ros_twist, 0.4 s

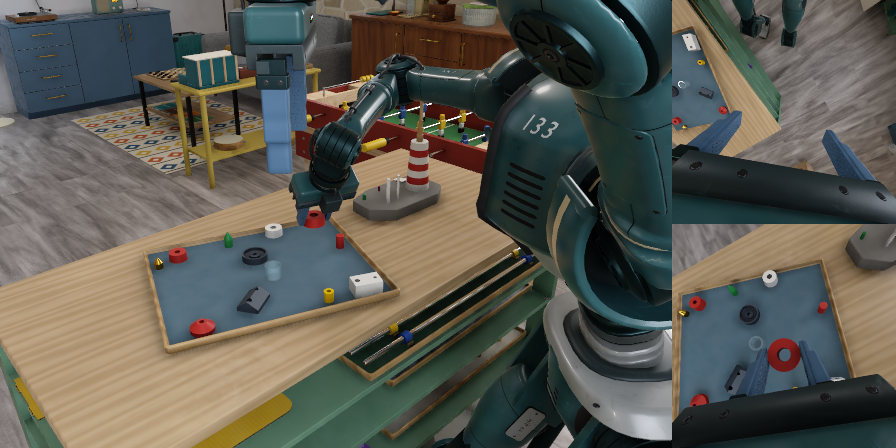R 409 -289 149, 25 -49 -84, -89 -47 1, 41. L 383 163 452, 0 0 -100, 0 100 0, 110. Base. Camera 308 679 622, 6 -89 -45, -100 -6 -1

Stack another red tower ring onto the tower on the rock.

right_twist: {linear: {x: -0.112, y: -0.181, z: 0.100}, angular: {x: -0.01, y: 0.00, z: -0.09}}
right_gripper: {position: 0.031}
left_twist: {linear: {x: 0.000, y: 0.000, z: 0.000}, angular: {x: 0.00, y: 0.00, z: 0.00}}
left_gripper: {position: 0.110}
cmd_vel: {linear: {x: 0.000, y: 0.000}, angular: {z: 0.000}}
